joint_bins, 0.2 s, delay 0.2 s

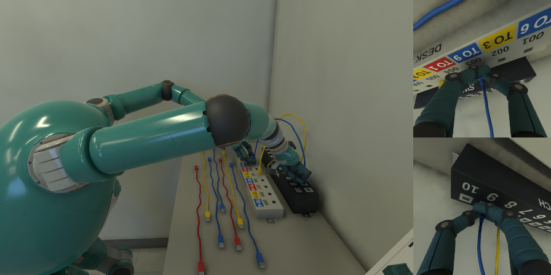R joints 131 56 -108 84 74 -53 -37, 729 -181 94, 60 -7 -80, -16 97 -20, 0, tips 0 -10 143, 12 -7 141, -12 12 147. L joints 123 56 -100 92 -112 42 125, 687 76 59, 58 -25 -78, 62 75 23, 0, tips 0 9 144, 12 5 141, -12 -13 146. Torso joints 355. Base. Camera 226 -723 479, 29 90 -33, 95 -31 -1

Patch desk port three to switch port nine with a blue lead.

130 129 129 129 129 126 127 0 128 128 128 128 128 128 128 128 128 130 130 129 130 130 130 127 0 128 128 128 128 128 128 128 128 128 128 128 128 128
